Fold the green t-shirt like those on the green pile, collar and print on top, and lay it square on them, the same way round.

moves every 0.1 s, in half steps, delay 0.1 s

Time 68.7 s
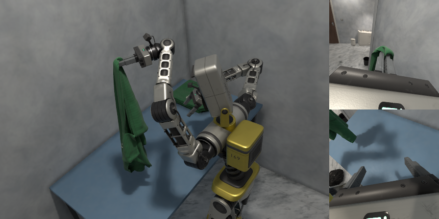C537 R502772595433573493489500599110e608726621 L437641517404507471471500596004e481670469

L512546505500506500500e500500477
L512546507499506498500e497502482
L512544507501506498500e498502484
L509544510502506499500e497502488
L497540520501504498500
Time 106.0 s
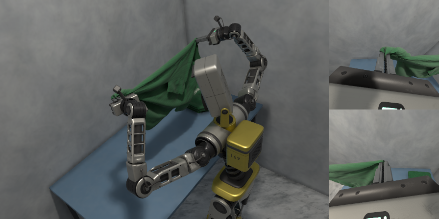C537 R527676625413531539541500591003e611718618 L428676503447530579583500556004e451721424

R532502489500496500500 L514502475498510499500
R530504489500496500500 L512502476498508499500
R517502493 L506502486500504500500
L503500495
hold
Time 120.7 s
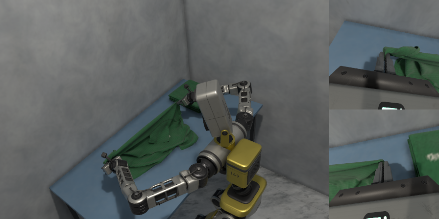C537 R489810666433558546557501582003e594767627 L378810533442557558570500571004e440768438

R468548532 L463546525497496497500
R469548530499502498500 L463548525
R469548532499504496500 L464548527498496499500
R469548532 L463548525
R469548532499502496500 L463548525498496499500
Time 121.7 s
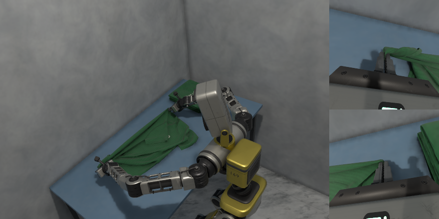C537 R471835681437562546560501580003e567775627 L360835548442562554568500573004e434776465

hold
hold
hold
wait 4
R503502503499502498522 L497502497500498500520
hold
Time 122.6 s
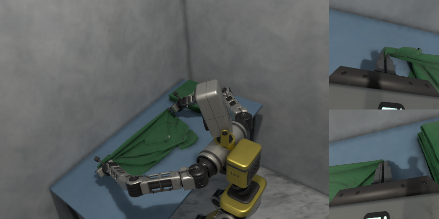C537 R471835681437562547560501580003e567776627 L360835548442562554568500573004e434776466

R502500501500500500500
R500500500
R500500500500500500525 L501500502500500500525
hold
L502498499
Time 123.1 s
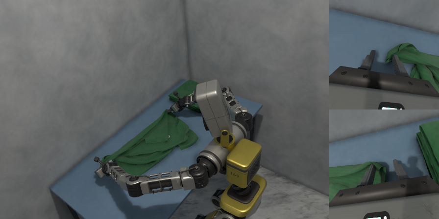C537 R471835682437562547560500580050e567775627 L359835548442562553567500574049e434777466

R509480493 L504478486
R521452486 L508454471
R531436483 L512438461
R530436481 L514436461499500498500
R527442470495500495500e537460500 L527442470494500493500e508460456
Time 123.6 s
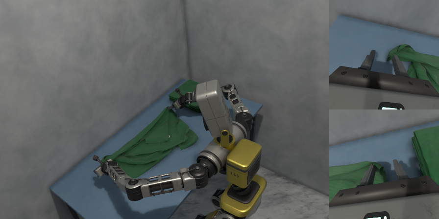C537 R476825679437562547560500580050e574771628 L362825541442562553567500574049e434772458

R525446456490500488500 L545446477490498488500
R524450447489502484500 L555450482487498485500
R523450443487502483500 L556450484487498485500
R524450445487500483500 L556450484485500485500
R524450445487500483500 L556450484485500484500
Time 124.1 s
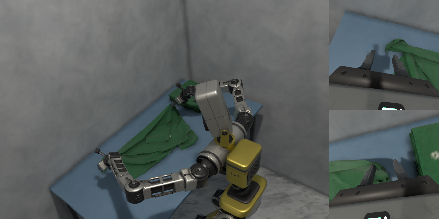C537 R483810666445573541561501579050e582761628 L374810536448572546566500575049e437763448

R523448443487502483500 L556450484487498483500
R523448443487502483500 L556448484487498485500
R523448443487500485500 L558448484487498485500
R521448444485500485500 L558448484485498484500
R523448443485502484500 L555448482485500484500
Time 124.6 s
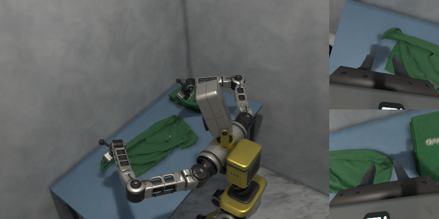C537 R490796651457584533562501579050e585754626 L390796531459584536565499576049e439756445

R523448443487502483500e491464490 L556448484487500483500
R523448443487500483500e490462488 L558448484487498483500e508466506
R523448443487500483500 L558448484485498485500
R524448445487502485500 L558448484485498485500
R523448443487502485500 L556448484487500483500
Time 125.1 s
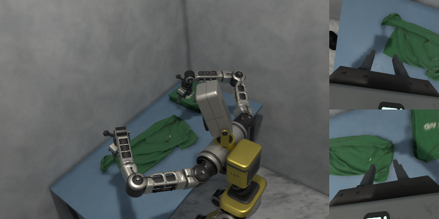C537 R496782636471593523563501578050e583745624 L405781526471593524564500577049e441749446

R523446443487502483500 L556446484487500483500
R523446443487500483500 L557446482487498485500
R523446443487500485500 L558446484485498485500
R524448445487502485500 L556448484485498485500
R515464465490502488500 L537466490491500490500
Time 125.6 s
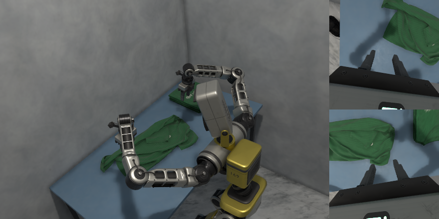C537 R503767620485598512563501577050e580737621 L421767522485598512563500577049e443741449

R504488486496500495500 L513488496496500495500
R499500498
hold
R501502502 L500502500
R498514507498512501500 L493516506500490500500
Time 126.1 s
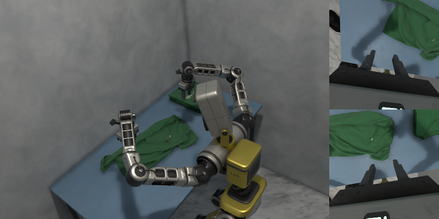C537 R504764617489599509564500577050e578735619 L424764521489599509563500577049e443739451

R494532514498526499500e499504502 L488532516501478498500e496500509
R490542517496532499500e497506503 L483542521501472496500
R490542517496532501500e495508505 L483542521499470496500
R491542519498532501500 L483542519499470496500
R493542519498534499500 L483540521501470498500
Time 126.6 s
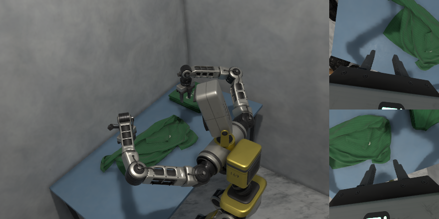C537 R502773621491599509581502559050e577736620 L421773525490599507545499589049e442739454

R490542517496534499500 L483542521501470498500
R490542517496532499500 L485542519501470496500
R490542517496532501500 L483542519501470496500
R492542517498534501500 L483542521499470498500
R492542517498534499500 L485542521499470498500
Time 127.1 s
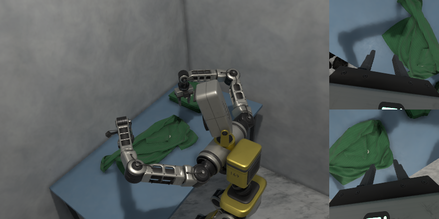C537 R500784625494600508594503534050e575740622 L416783530491600505520497598049e440742459

R490542517496532499500 L485540521501470498500
R490540517496532501500 L483542521501470496500
R492542517498532499500 L483542521501470496500
R490542517498534499500e485506500 L483540521501472498500
R490542517496534501500 L483542519499472498500
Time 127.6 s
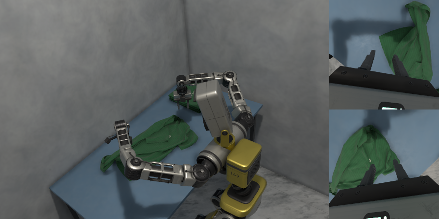C537 R498796630498600506600502499050e571744623 L412796536494600502488497599049e438746466

R490540517496532501500 L485542521499470496500e498510530
R492542517496532499500 L485540521501470496500
R490542517498532499500 L485542521501470498500
R490542517498532501500 L483542521499470498500
R490540517496534501500 L483542521499470496500
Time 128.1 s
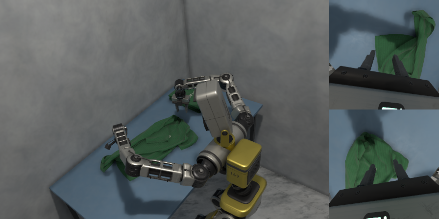C537 R495807635499600503596501471050e567747624 L408806541497600501464498593049e437750474

R492542517496534499500 L485542521501472496500
R490542515498532499500 L485542521501472498500
R490540515498532501500 L483540521501470498500
R495526512498522501500 L489526513499480498500
R499510504 L497510505
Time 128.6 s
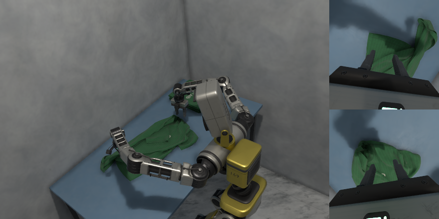C537 R493819640500600500581500441050e562752624 L403819548500600500437500578049e437756484

L500500500
hold
R501502502
R504522507 L492520502
R510546512500500500497 L485546504500500500497
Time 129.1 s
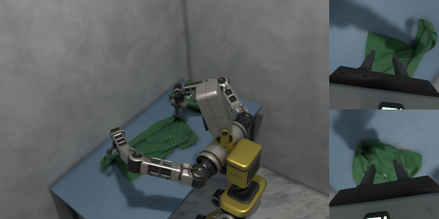C537 R492819640500600500580500440050e562753624 L403819548500600500437500577049e437757485

R515560515 L481562505500500500500
R515562515 L479562506
R515562515e501522504 L481560505
R513560515 L481560507
R509548508 L487548504
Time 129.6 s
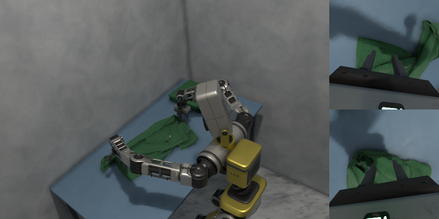C537 R496836644500600500580499440047e563760626 L397836549500600500437500577046e437766490

R505532503 L494532502
R502522499 L500522500
R500522500500500500497 L500522500
R498524501 L500524500
R500522500 L500524500
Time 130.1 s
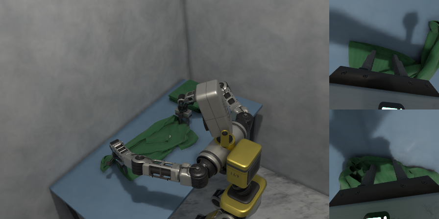C537 R497844645500600499580499440044e562764626 L396844550500600500437500577046e438772494

R500514500 L500514500
L500506500
hold
hold
R502510499499500498503
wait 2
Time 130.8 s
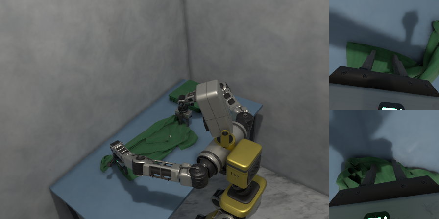C537 R497846645499600500580500440046e562765626 L396846550500600500437500577047e438773494

hold
R502510499499500498492 L500506500500500500492
hold
hold
hold
R502510499499500498495 L500506500500500500495
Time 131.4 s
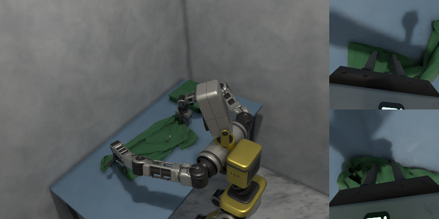C537 R497846645499600500580501440039e562765626 L396846550500600500437500577039e438773494

hold
hold
R504510499498500499493 L500506500499500498493
hold
R502510499499500498500
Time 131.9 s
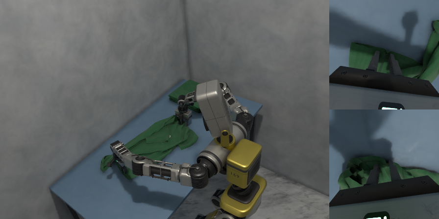C537 R497846645499600500580501440027e562765626 L396846550500600500437500578027e438773494

R502510499499500498494 L500506500500500500494
hold
hold
R504510499499500498494 L500506500500500500494
hold
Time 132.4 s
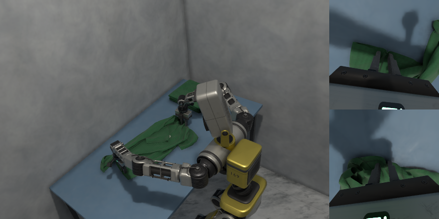C537 R497846645499600500580501440022e562765626 L396846550500600500437500577022e438773494

hold
R504510499499500496494 L500506500500500500494
hold
R504510499499500498500
R504510499499500498497 L500506500499500498497
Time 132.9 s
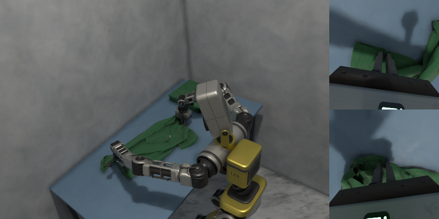C537 R497846645499600500580500440011e561765626 L396846550499600501437499578010e438773494

R502510499499500498497 L500506500499500498497
hold
L500508500498500501495
hold
hold
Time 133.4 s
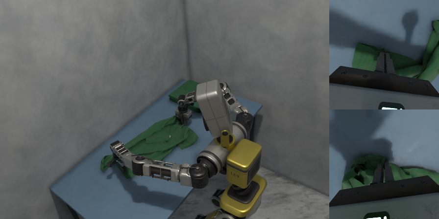C537 R497846645499600500580500440006e562765626 L396846550500600500437499577003e438773494

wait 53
L500506500499500498510
L500506500499500498509
L500506500500500500500
hold
hold
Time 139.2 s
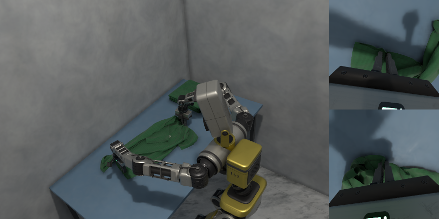C537 R497846645499600500580500440006e562765626 L396846550500600500437500577012e438773494

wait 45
L500506500500500500511
L500504500
hold
hold
L499504498499500498512
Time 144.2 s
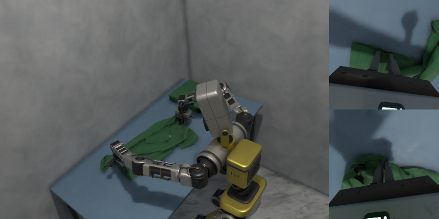C537 R497846645499600500580500440006e562765626 L396846550499600501437499578023e438773494

hold
L500502500500500500512
hold
L501496498498500501497
L507480494
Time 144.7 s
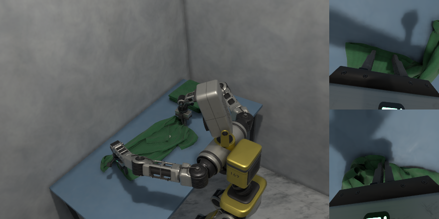C537 R497846645499600500580500440006e562765626 L396846550500600501437499578047e438773494

L510468491
L511462487
L514468484e494466464
L520484476502502501500
L528496467503506503500
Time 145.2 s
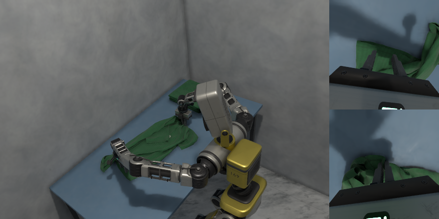C537 R497846645499600500580500440006e562765626 L399838547499600500437499578043e436767487

L529502465503506503500
L531502464503506503500
L531500464504506505500
L525500470503506503500
L513500486
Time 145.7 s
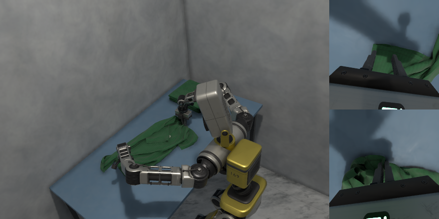C537 R497846645499600500580500440006e562765626 L407837537495600504441494581043e434762470

L503502497500500500500
hold
hold
hold
L500512500
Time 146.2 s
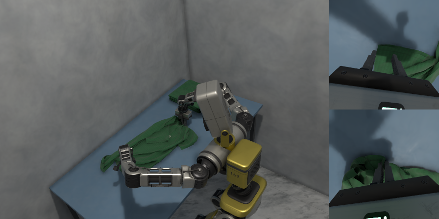C537 R497846645499600500580500440006e562765626 L409837535494600505442493581043e434761467

L501524496
L500530494
L498528494
L499526496
L501526496
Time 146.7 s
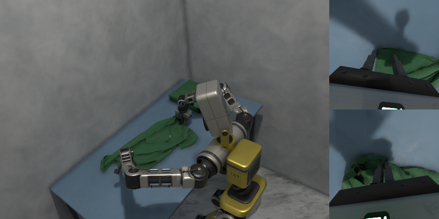C537 R497846645499600500580500440006e562765626 L409844534494600504442493581043e434764467

L499516498
hold
hold
L498504501500500500492
L498504501502500501486
hold
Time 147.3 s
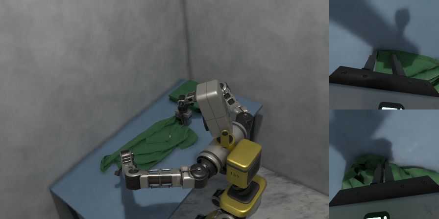C537 R497846645499600500580500440006e562765626 L409846533495600504442493581036e434765467

L498504501501500502492
L498504501501500504500
L500504500501500504495
L498504501502500501500
L498504501502500501493
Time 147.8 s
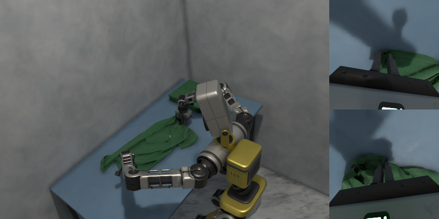C537 R497846645499600500580500440006e562765626 L409846533492599506443490581017e434765466

hold
L501504502501500502497
hold
L498504501501500502500
hold
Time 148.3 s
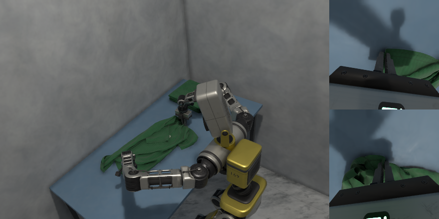C537 R497846645499600500580500440006e562765626 L409846533490599508443488581006e434765465

L498504501501500502500
hold
L500504500
hold
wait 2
R503488497502502501500 L498482499502496499500e501488496
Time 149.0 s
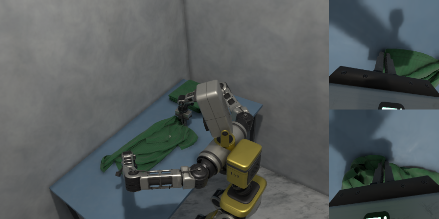C537 R497846645499600500580500440006e562765626 L409846533489599509443486581006e434765465

R503466497504502505500 L497460497502490499500e503476489
R504450499507504509495 L496448495502488499495
R504446499507504509500 L496448495502488499500
R501448498506504507500 L497448497501490498500
R502448499506504507500 L496448495499490498500
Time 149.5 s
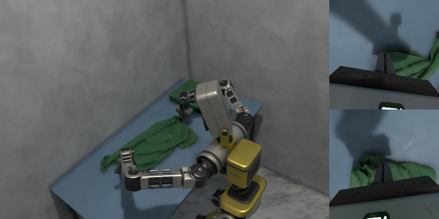C537 R497837644494600504578507438003e568760627 L408836533488599510437485576003e435760461

R502448499506502507500 L496448495500488500500
R501446498506502507500e526474497 L498446494502490501500
R503442497507502510500e530470496 L498442494505492505500
R507436496510502512500 L500438492509494508500
R507434496510500512500 L502434491512496511500
